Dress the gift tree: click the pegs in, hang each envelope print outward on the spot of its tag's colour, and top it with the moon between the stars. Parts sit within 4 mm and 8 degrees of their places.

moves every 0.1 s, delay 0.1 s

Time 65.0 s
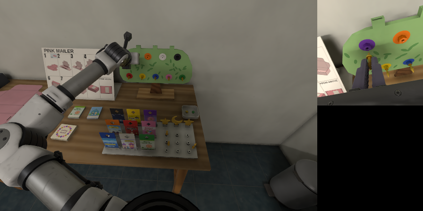C544 R467578419505550586600500494008e421567290

hold
hold
R500500501
R500500504500501500500
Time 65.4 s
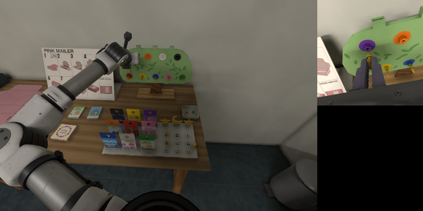C544 R467578419505550586600500494008e421567290

R499500506
R500501506
R500501506
R501500506
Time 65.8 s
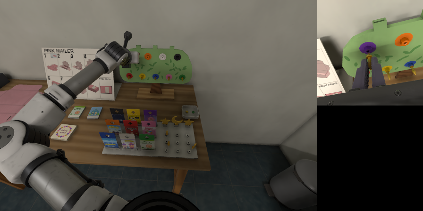C544 R467579421506550586600500493008e421567291

R500500506
R501500506
R501500507
R501500508
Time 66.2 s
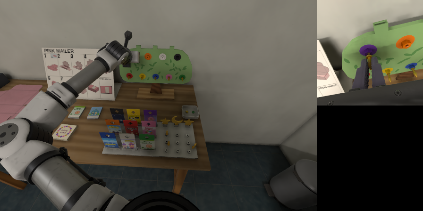C544 R467579423506550586600500493008e422567293

R501500508
R501500507
hold
hold
R500500501
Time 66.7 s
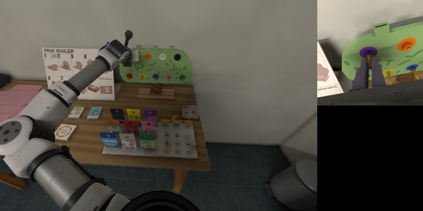C544 R467579424506551586600500493008e423566295

R500500499
hold
hold
hold
R500499498
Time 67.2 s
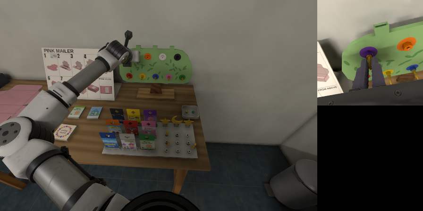C544 R467579424506550587600500493008e423566294

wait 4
R500500500
hold
hold
hold
R500500499500500500520
hold
hold
hold
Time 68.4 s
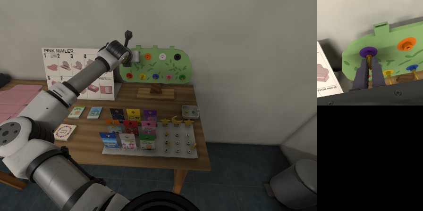C544 R467579424506550587600500493008e423566294

hold
hold
hold
hold
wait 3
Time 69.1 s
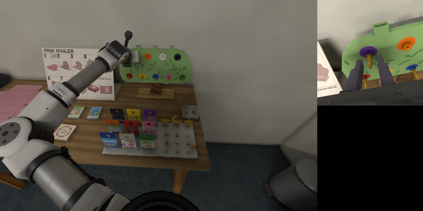C544 R467579424506550586600500493028e423567294

hold
R499499491
R499499480
R502500467497501501500
R506503460494502502500
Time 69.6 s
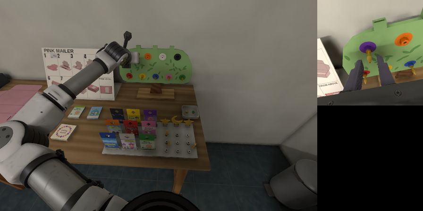C544 R467578419506550586600500493028e421566291

R511505457488504504500
R515506457483505505500
R519506458480505506500
R520508459480505506500
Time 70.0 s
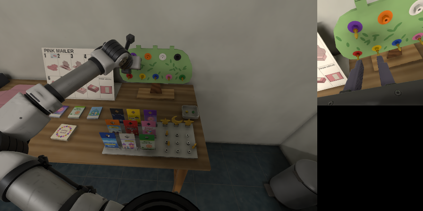C544 R471580402507564576599504488028e418560283

R521509459480506507500
R522510459480506507500
R522510460480506507500
R523512461479506506500
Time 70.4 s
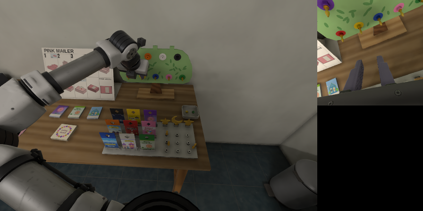C544 R479584386504582557597509479028e420550282

R523512461479505506500e511487513
R523513461480505506500e510497518
R523514461480506507500e509505522
R523516462480506507500e511503523
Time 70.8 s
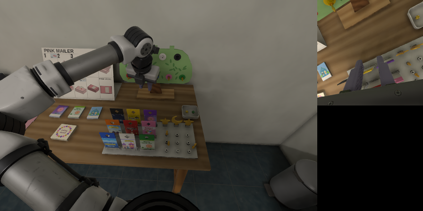C544 R487589370500594533595511470028e424545286

R523517463479506507500
R522517463479505507500
R522519464480505506500
R522521465480505506500
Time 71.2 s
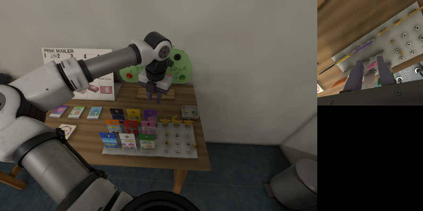C544 R496595355492599506591510460028e429545295

R522523466480506506500
R521525468480505507500
R519528470481505507500
R518531472481505506500e524506527
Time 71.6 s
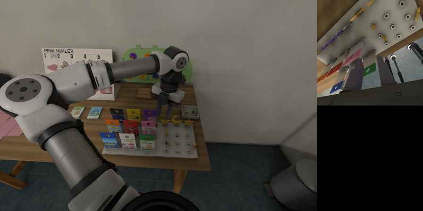C544 R505605342482596480587506452028e436546305

R515536477482505506500e523510526
R512539482483504505500e521516525
R507536489489503503500e513522519
R503528495495501501500e507517511
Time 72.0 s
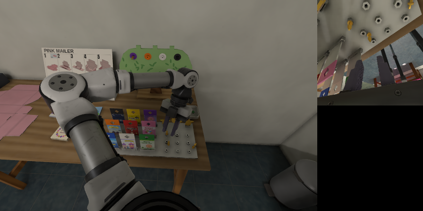C544 R510619333473587459584500445028e445550315

R501515499
R500505500500500500500
hold
R500500500
hold
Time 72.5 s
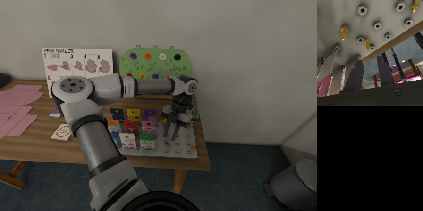C544 R510625333472586458583500445028e447555318

hold
R500508500
R501516500501500500500
R501522500
R500521500
R500520500
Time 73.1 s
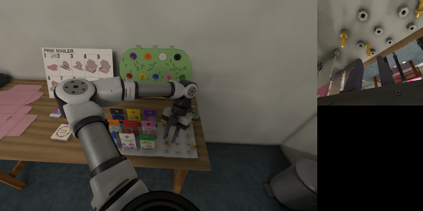C544 R511630333472587458583500445028e447558319

R500516500
R500510500
hold
hold
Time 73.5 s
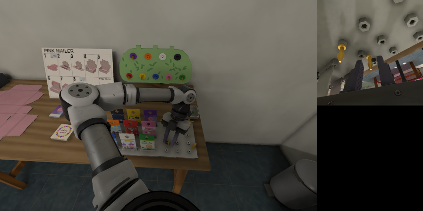C544 R511636333472587458583500445028e447561320

R500499500500500500472
hold
hold
hold
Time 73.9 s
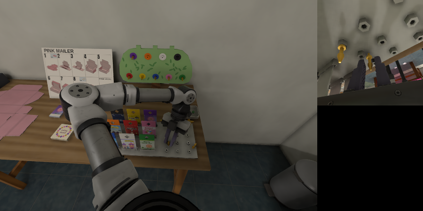C544 R511636333472587459583500445012e447561320

hold
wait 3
R500492500
R500482501501500500500
R498469505505499499500
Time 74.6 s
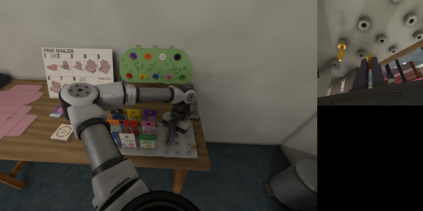C544 R511634333472587459583500445008e447561320

R496461509509498497500
R494459515514496495500
R493462519517495494500e482473474
R491466524518495494500
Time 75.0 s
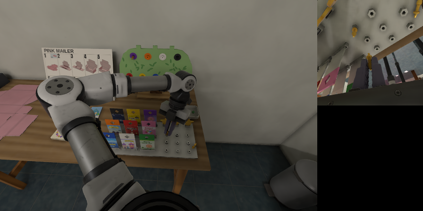C544 R509620337478593471585504448008e443552314

R490469527518495494500
R489472530519495494500
R488473532519495494500e482500480
R488475533519495494500e482511484
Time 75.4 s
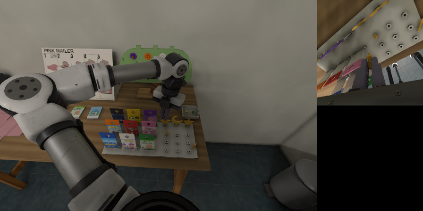C544 R505607348487599494589509456008e437545304

R487477534519494493500e483513485
R487479535519494494500
R487479535519495494500
R488480536519495494500
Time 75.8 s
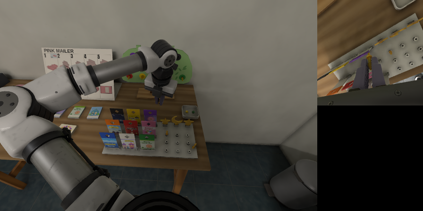C544 R500598362496598519593511465008e430548298

R488481537519495493500
R488482537519495494500
R487483537519495494500
R487484538519495494500
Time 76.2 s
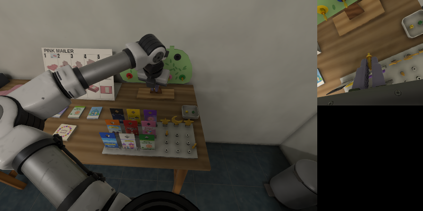C544 R495591376502590543596511474008e426550293

R487485539519495493500
R488486539519495494500
R489487539520495494500
R489488539520495494500
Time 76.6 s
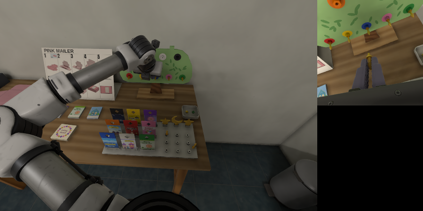C544 R491584392505576565598507483008e424555291

R489488540519495494500
R491490542518495494500
R493492542516495494500
R496495536511497496500e507518516
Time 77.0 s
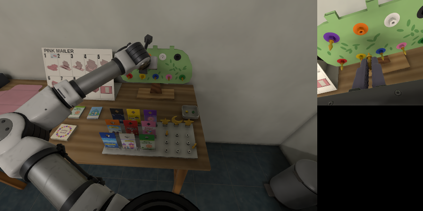C544 R487580408506556582600502491008e423562293

R498497527506498498500
R500499515
hold
hold
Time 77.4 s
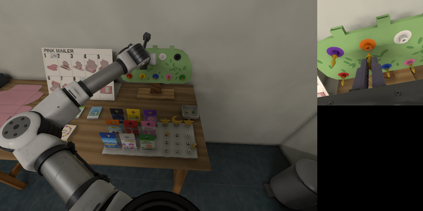C544 R486579418505550587600500494008e425566298

hold
R501501502
R501500504
R501500506499501500500
R500500506
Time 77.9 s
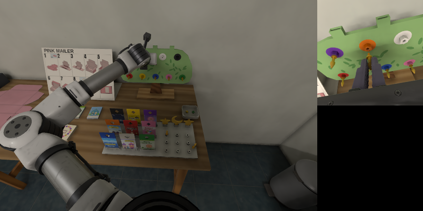C544 R486579418505550587600500494008e426567299

R501500506
R501500506
R501500506
R500500506
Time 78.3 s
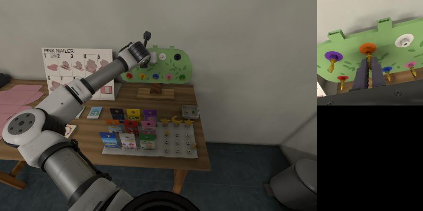C544 R486579421506550586600500493008e427566300

R501500507
R501500508
R501500508
R501500508
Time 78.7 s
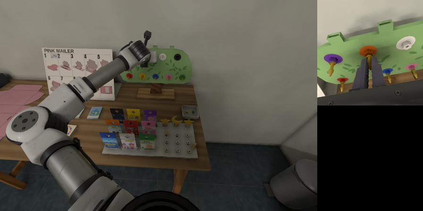C544 R486579423506551586600500493008e428566302

hold
hold
R500500502
R500500499
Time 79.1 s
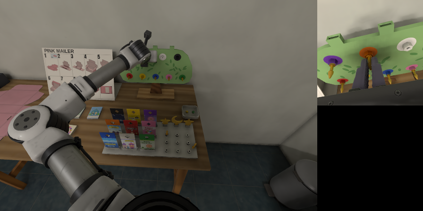C544 R486579423506551586600500493008e429566302

R500500498
hold
hold
R500500500
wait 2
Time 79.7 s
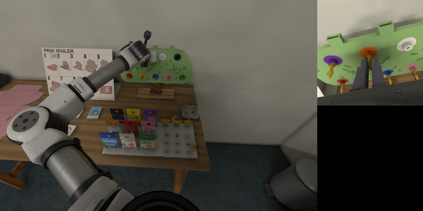C544 R486579423506550586600500493008e428566302

hold
R500500499500500500520
hold
hold
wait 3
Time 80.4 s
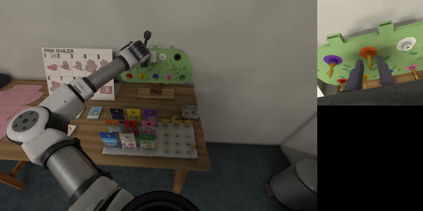C544 R486579423506550586600500493028e428566302

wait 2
R499500492
R499501482500500501500
R501502471497501502500
R504505466494503503500
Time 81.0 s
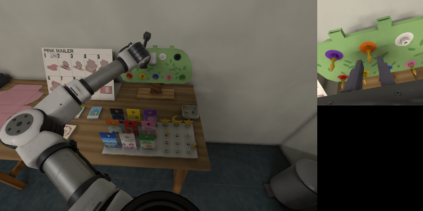C544 R486579418506550586600501493028e426566299

R506508465489505505500
R507511466485507507500
R509513468483508508500
R510514468483509508500
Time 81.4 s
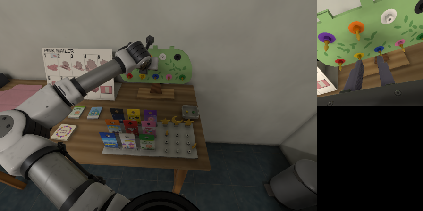C544 R488582405507564577599506485028e424560293

R510514469483509508500
R510515469483508508500e505489503
R511515469483508508500
R511516470483508508500
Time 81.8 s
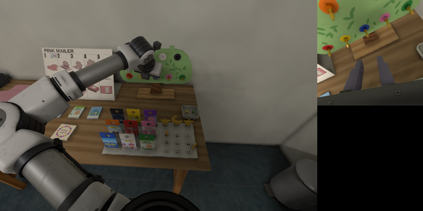C544 R492588392507580559595512472028e425554293

R511516470483509508500
R511517470483508508500
R512518470483508508500
R511518471483508509500
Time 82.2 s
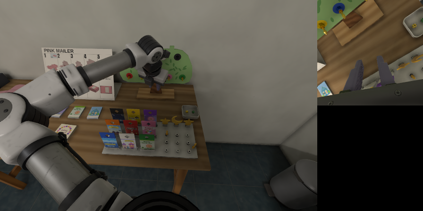C544 R496595380503592539590515458028e428550295

R511518471483508508500
R511518472483508508500
R511519472483508508500
R512520472483508508500
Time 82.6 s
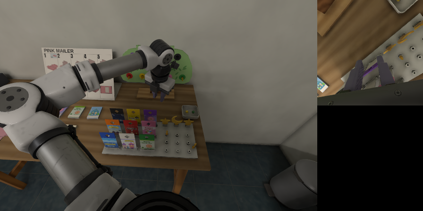C544 R501602368495598517583514445028e432548301

R511521472483508508500
R511521473483508508500
R511521474483508508500
R511523475483508508500
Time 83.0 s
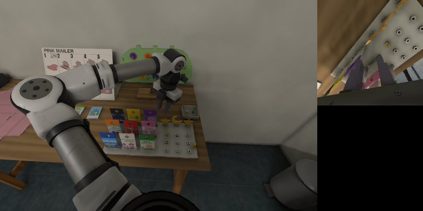C544 R505610357484599495575509434028e438548308

R510526476484508508500
R509528478485507507500
R506526485490505505500
R503522492
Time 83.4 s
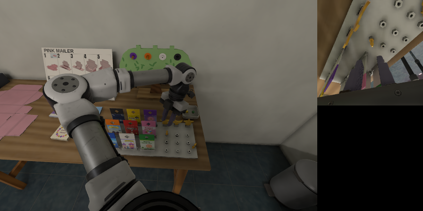C544 R509621348473593477567501426028e446552316

R501513497499501501500
hold
hold
hold
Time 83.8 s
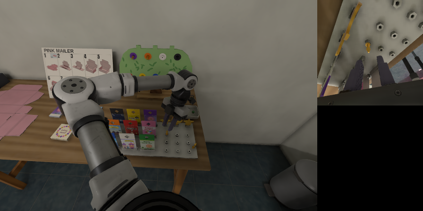C544 R509625347471593475566500425028e448556319

R500500500
R500502500
R500508500
R500515501500499499500
R501519501
R501520501
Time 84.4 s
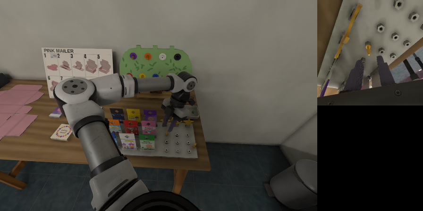C544 R509628347472593475566500425028e447557319

R500518500
R500515500
R500509500
hold
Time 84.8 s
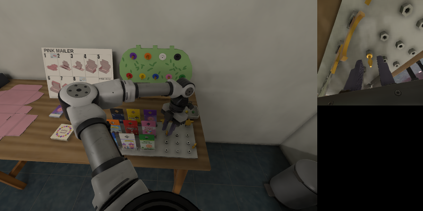C544 R509635347472593475566500425028e447561320

hold
R500500500500500500472
hold
hold
hold
